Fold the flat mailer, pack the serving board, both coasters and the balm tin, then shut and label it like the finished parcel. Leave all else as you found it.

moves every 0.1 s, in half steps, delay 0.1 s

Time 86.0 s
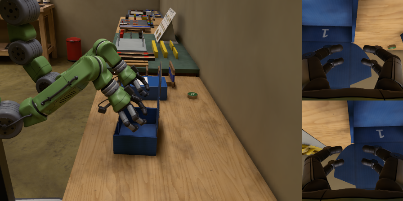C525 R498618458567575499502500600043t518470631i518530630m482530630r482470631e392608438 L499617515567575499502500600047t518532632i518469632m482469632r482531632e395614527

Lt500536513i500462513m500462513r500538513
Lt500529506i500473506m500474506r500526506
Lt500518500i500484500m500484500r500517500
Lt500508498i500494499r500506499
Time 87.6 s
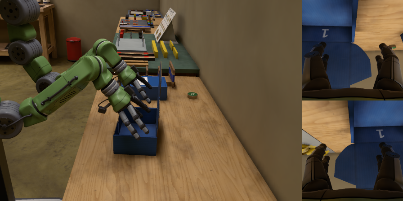C525 R498617457567575499502500600126t518427647i518574647m482574647r482426647e392608438 L499617515567575499502500600126t518574647i518426646m482426646r482574647e395614527

R483490448501508503500 L501490544516518504500
R476486426500508504500 L503484563522524505500
R475484420500508504500 L502484567524526506500
R476486421500510504500 L502484567524526506500
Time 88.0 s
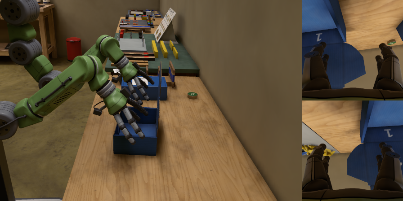C525 R494616446565576496507500600126t518426647i518574647m482574647r482426647e390608436 L500616524564577499515488598126t518574647i518426646m482426646r482574647e397613529

R476486421500510504500 L502486567526526507500
R477484420500510504500 L505484566526526507500
R476486419500510504500 L504486568526526507500
R475484420500510504500 L502484567524526506500
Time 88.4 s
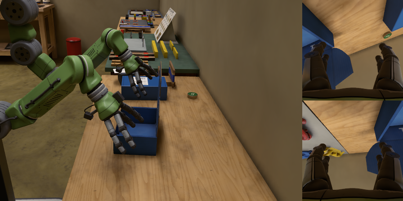C525 R490613432563578493512499599126t518426647i518574647m482574647r482426647e387607434 L501613536561579501532475591126t518574647i518426646m482426646r482574647e402610533

R476484421502510505500 L502484567524526506500
R476486421502512505500 L503484565526526507500
R477486420500512504500 L503486565526524507500
R475486420499510506500 L502484567526524507500
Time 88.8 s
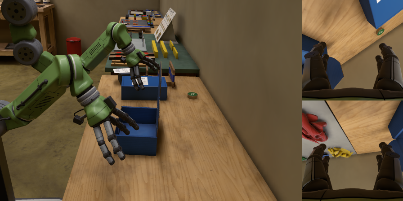C525 R486610415559580490519498598126t518426647i518574647m482574647r482426647e387605432 L501610550557582503550462577126t518574647i518426646m482426646r482574647e406607538

R475484420499510506500 L501484566526526507500
R476484421500510504500 L502484564524526506500
R477484420500510504500 L502484567524526506500
R476486421500510504500 L502486567526526507500
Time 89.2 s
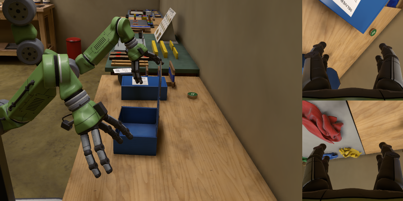C525 R481607398556582486526499597126t518426647i518574647m482574647r482426647e389603429 L502607564554584508565453559126t518574647i518426646m482426646r482574647e410603543

R475486420500510504500e514480478 L503486565526526507500e511490513
R475486420500510504500e515478476 L502486564524526506500e520486527
R475486420500510504500e509490487 L501484566524526506500e517482527
R482488440500508504500 L500488550519520503500
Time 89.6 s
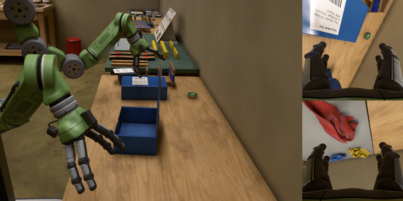C525 R476604379551584482533499594126t518426647i518574647m482574647r482426647e393600425 L503604580551585513578448533126t518574647i518426646m482426646r482574647e414599549

R490492472 L499492522511508501500
hold
L498498499
hold
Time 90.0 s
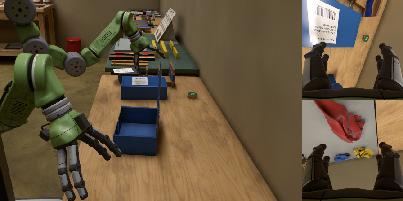C525 R474603373550585481536500593126t518426647i518574647m482574647r482426647e395598422 L503603585551585515581447525126t518574647i518426646m482426646r482574647e415597551

hold
B500501499
B502508496
B505520489
R500498504 B509534481
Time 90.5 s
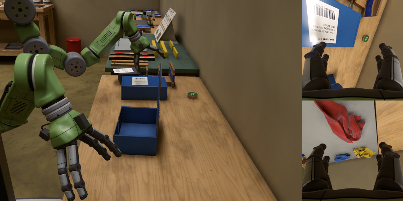C525 R474603373549585481536500593126t518426647i518574647m482574647r482426647e394598422 L504603585551585516581447524126t518574647i518426646m482426646r482574647e416597552

B512546475
B514554471
B516559468
B516559467
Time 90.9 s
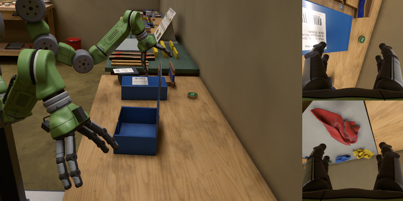C525 R470603384548585478542500591126t518426647i518574647m482574647r482426647e394598438 L514603593552585512582447519126t518574647i518426646m482426646r482574647e424597565

B515556469
B513549473
B511539478
B507527485
